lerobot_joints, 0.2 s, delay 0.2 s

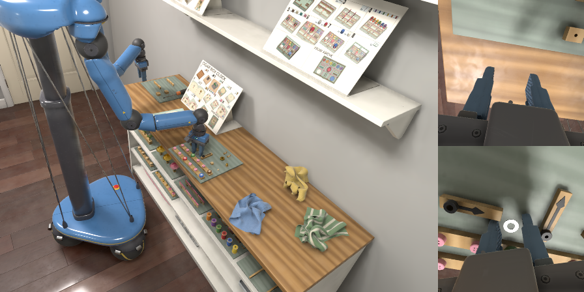R joints 4 13 83 0 -96 -49, 514 -245 821, 0 0 -100, 71 -71 0, 30. L joints 45 1 113 1 -110 -31, 336 472 904, 6 4 -100, 25 -97 -3, 44. Torso joints 730. Base. Camera 117 -1449 1862, 31 73 -61, 94 -32 10
{"right_j1.pos": 3.9, "right_j2.pos": 12.8, "right_j3.pos": 83.2, "right_j4.pos": 0.1, "right_j5.pos": -96.2, "right_j6.pos": -49.0, "right_grip.pos": 32, "left_j1.pos": 45.5, "left_j2.pos": 0.7, "left_j3.pos": 113.3, "left_j4.pos": 0.7, "left_j5.pos": -109.8, "left_j6.pos": -30.6, "left_grip.pos": 47, "t1.pos": 729.7, "forward.pos": 0.0, "left.pos": 0.0, "turn_left.pos": 0.0}

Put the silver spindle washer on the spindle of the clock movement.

{"right_j1.pos": 4.0, "right_j2.pos": 12.7, "right_j3.pos": 83.2, "right_j4.pos": 0.2, "right_j5.pos": -96.1, "right_j6.pos": -49.0, "right_grip.pos": 0, "left_j1.pos": 45.5, "left_j2.pos": 0.7, "left_j3.pos": 113.4, "left_j4.pos": 0.7, "left_j5.pos": -109.9, "left_j6.pos": -30.5, "left_grip.pos": 47, "t1.pos": 729.5, "forward.pos": 0.2, "left.pos": -0.1, "turn_left.pos": 0.0}
